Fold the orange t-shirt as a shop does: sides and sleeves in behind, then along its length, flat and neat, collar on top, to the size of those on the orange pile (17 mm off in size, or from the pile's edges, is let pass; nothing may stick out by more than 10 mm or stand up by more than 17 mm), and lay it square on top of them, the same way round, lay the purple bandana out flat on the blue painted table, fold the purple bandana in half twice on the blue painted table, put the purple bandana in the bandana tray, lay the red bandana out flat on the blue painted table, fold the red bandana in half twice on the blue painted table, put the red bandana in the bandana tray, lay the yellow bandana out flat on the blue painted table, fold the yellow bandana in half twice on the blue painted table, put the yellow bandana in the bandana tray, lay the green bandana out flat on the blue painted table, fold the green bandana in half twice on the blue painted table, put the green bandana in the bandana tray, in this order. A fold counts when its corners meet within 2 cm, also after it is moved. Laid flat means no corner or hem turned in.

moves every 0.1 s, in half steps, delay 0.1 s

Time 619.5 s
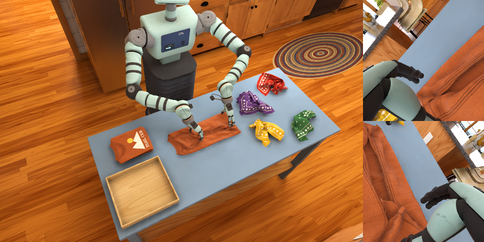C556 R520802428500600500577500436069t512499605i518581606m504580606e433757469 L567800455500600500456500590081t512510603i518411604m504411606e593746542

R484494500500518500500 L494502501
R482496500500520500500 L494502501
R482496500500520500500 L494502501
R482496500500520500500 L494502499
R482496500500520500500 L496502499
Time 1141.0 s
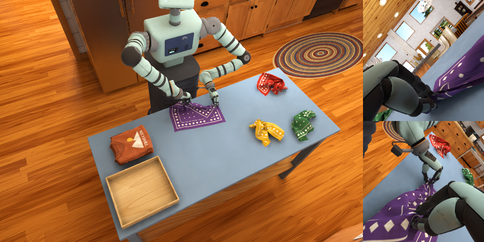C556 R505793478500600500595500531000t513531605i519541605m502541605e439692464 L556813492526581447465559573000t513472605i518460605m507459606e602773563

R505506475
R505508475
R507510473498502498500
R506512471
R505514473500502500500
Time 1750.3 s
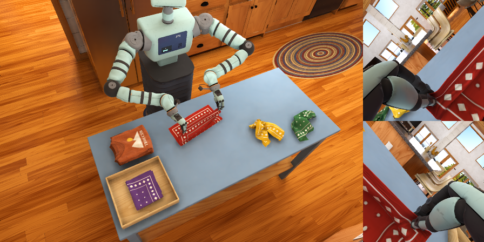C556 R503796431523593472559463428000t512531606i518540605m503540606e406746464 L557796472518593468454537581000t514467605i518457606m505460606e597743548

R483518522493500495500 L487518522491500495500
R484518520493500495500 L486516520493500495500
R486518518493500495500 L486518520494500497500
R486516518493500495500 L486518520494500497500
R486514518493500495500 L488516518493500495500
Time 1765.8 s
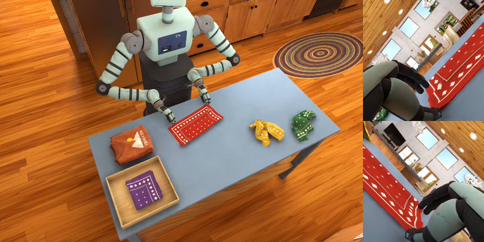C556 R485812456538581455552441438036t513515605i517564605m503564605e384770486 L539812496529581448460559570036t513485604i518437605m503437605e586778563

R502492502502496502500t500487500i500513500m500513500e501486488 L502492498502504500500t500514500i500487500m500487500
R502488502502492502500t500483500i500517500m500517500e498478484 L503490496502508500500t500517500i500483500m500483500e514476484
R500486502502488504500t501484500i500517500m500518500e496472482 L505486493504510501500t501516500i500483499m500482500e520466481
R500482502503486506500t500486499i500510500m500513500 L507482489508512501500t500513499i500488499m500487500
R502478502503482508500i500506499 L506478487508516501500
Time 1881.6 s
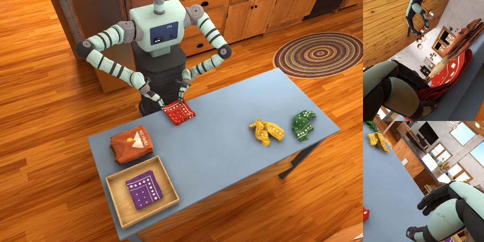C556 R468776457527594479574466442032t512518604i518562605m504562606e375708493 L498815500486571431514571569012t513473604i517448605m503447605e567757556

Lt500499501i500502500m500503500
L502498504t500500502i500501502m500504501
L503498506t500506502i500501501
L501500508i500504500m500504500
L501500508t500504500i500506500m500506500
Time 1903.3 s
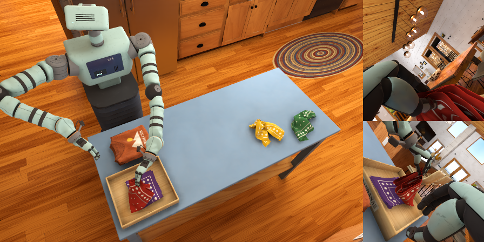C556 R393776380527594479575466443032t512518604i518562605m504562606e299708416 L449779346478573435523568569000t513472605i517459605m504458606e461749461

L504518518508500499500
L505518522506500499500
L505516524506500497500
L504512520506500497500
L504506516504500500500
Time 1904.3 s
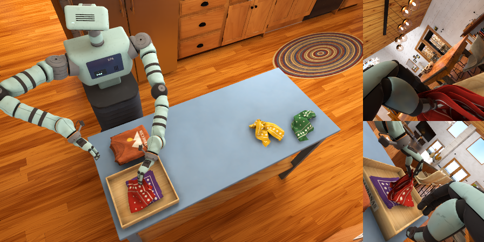C556 R393776380527594479574466443032t512518604i518562605m504562606e299708416 L450787351480579442525562575000t513472605i517459605m504458606e468751465

hold
hold
L499490504
L498486502498500500500
L498480500496500500500
L498474498494500501500
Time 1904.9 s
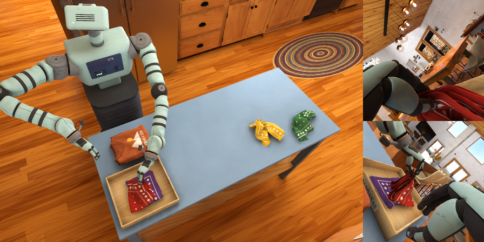C556 R393776380527594479575466443032t512518604i518562605m504562606e299708416 L450786350480578441525562574000t513472605i517459605m504458606e468751464

L498468498494500503500
L498466498494500503500
L498466498494500501500
L498464500494500501500
L498462502
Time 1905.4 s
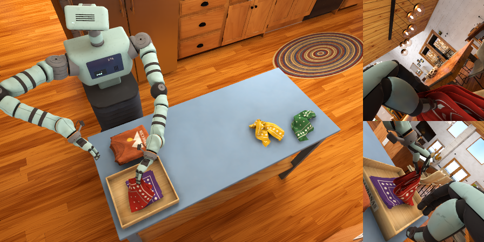C556 R393776380527594479575466443032t512518604i518562605m504562606e299708416 L449778348479575437524566571000t513472605i517459605m504458606e468749464

L499460504496500502500
L500454504
L499450504496500500500
L499448504496500500500
L499446504496500502500
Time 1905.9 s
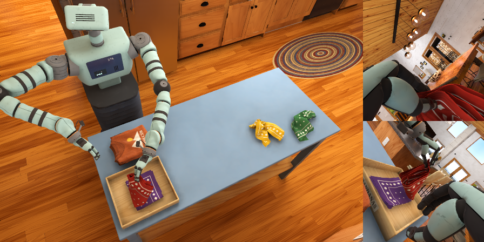C556 R393776380527594479575466443032t512518604i518562605m503562606e299708416 L449767347478573435523569569000t513472605i517459605m504458606e472743464

L500448504
L499450504498500500500
L499454504498500500500
L500462504498500500500
L501472506
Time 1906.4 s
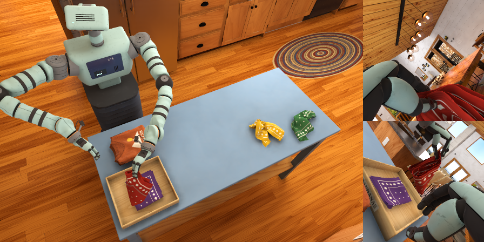C556 R393776380527594479575466443032t512518604i518562605m504562606e299708416 L449754347478571433522570567000t513472605i517459605m504458606e475734463

L499480506
hold
hold
hold
hold
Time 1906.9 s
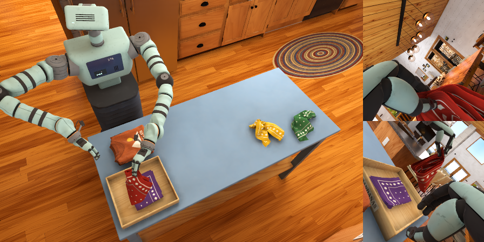C556 R393776380527594479575466443032t512518604i518562605m504562606e299708416 L449752347478571433522571567000t513472605i517459605m504458606e476731463

hold
L500496504
hold
hold
hold
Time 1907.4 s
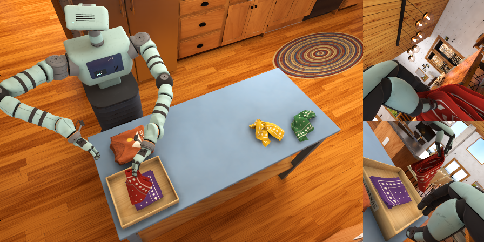C556 R393776380527594479575466443032t512518604i518562605m504562606e299708416 L449752346478571433522571567000t513472605i517459605m504458606e476731463

hold
L503496508
L507496509 B500499498
L516496512498498500500 B500498495
L522494515500496500500 B501497493
L527496519500496500500 B501495491
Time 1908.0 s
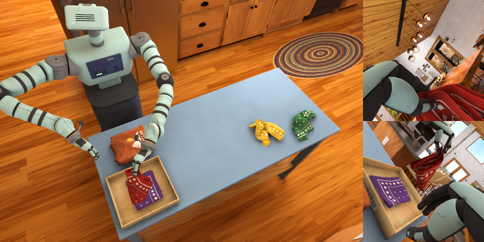C556 R392776380527594479574466442032t512518604i518562605m504562606e298708416 L449752347478570433522571567000t513472605i517459605m504458606e477732463

L535496522500496500500 B501494489
L539496525500494500500 B501493487
L546494529500494500500 B501493485
L552494532500494500500 B501492483
L559496535500494500500 B501491482
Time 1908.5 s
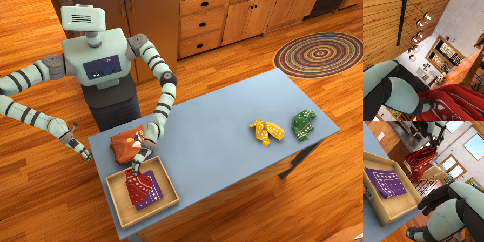C556 R382776377526594478571466439032t512518604i518562605m504562606e291708418 L449752347478571433522571567000t513472605i517459605m504458606e482728462

L561496535500492500500 B501490481
L565496536500492500500 B502490479
L567496538500492500500 B502489478
L569498538500492500500 B502489477
L569496538500490500500 B501489477
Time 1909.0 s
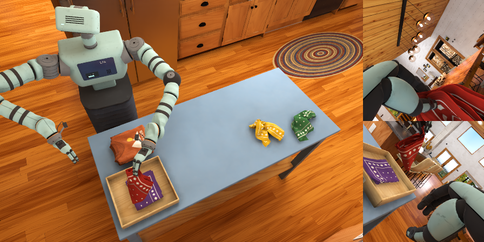C556 R367776375524594476566466434032t512518604i518562605m504562606e279708422 L449752347478570433522571567000t513472605i517459605m504458606e486725461

L571496539500490500500 B501489477
L574496541500492500500 B502488477
L571496539500492500500 B502488477
L569498536500490500500e533492540 B502489478
L567498536500490500500 B501490478
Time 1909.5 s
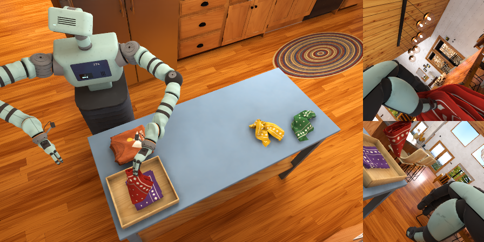C556 R349776374522594474560466428032t512518604i518562605m504562606e266708429 L449751347478570433522571567000t513472605i517459605m504458606e488724460

L565496536500492500500 B501490479
L561494537500492500500 B502490480
L557494533500494500500 B502491482
L552498526500494500500 B501492483
L547498524500494500500 B501492485
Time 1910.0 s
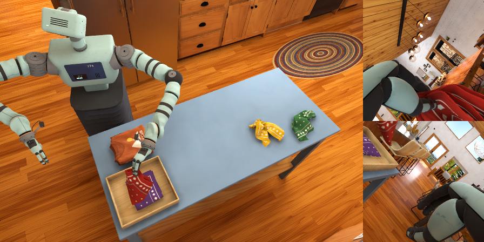C556 R333776374520594472554466423032t512518604i518562605m504562606e254708435 L449751347478570432522571567000t513472605i517459605m504458606e488723460

L541496523500494500500 B501493487
L535496520500496500500 B501494488
L528496517500496500500 B501496490
L522498513 B500497493
L515498510 B500498496
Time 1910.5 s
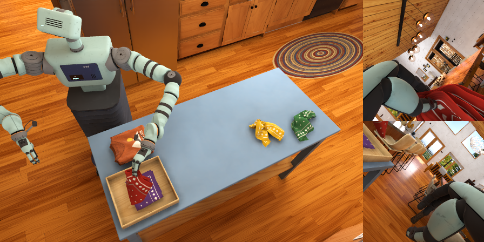C556 R323776374519594471550466421032t512518604i518562605m504562606e248708440 L449751347478571433522571567000t513472605i517459605m504458606e487724460

L509496507 B500498498
L502496504 B500499499
L503496506500498500500 B501499498
L509496509 B501499496
L516498512500498500500 B501498494
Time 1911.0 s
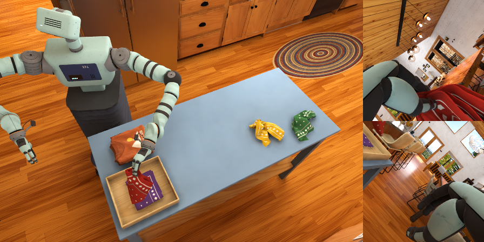C556 R321776375518594471550466420032t512518604i518562605m504562606e246708441 L449751347478571433522571567000t513472605i517459605m504458606e486724461

L520498516500496500500 B502497493
L525496521 B503496491
L529496523500496500500 B503496489
L533496524500494500500 B503495488
L538496528500494500500 B504494487
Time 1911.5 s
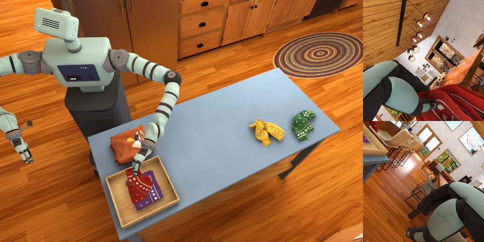C556 R315776374517594470547466419032t512518604i518562605m504562606e242708443 L449752347478571433522571567000t513472605i517459605m504458606e486724461

L540496529500496500500 B504494486
L542498531500494500500 B504494485
L544496533500494500500 B504493484
L549496534500494500500 B505493483
L549496534498494500500 B505493483
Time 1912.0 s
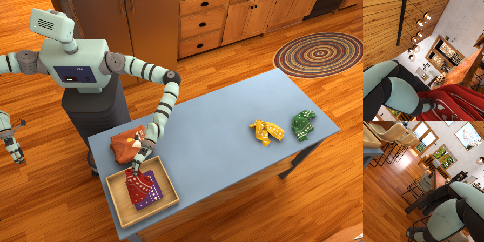C556 R305776375516594470543466416032t512518604i518562605m504562606e236708447 L449752347478571433522571567000t513472605i517459605m504458606e485725461

L547498535498494500500 B505493483
L549498534500492500500 B504493483
L547496535500492500500 B504493483
L545496535500494500500 B504493484
L542498531500494500500 B504493485
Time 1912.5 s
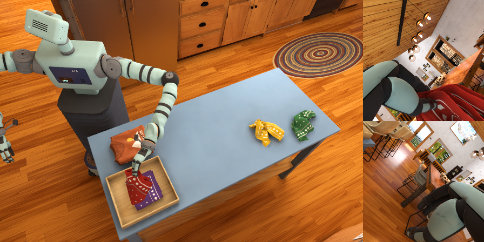C556 R293776376514594469537466414032t512518604i518562605m504562606e229708453 L449751347478571433522571567000t513472605i517459605m504458606e483727462

L540498527500494500500 B504494486
L537496526500494500500 B504494487
L535498524 B504495488
L531498522500496500500 B503496489
L527496521 B502496491
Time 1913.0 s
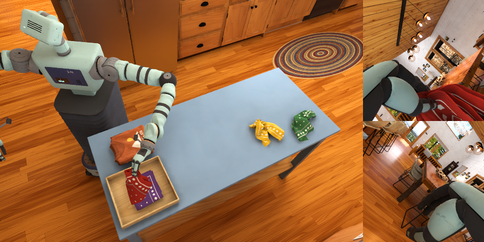C556 R283776377512594468532466412032t512518604i518562605m504562606e223708457 L448752347477571433522571567000t513472605i517459605m504458606e480729462

L520496518498498500500 B502497493
L514496514498498500500 B502498495
L509498509500498500500 B501498496
L504498503
hold
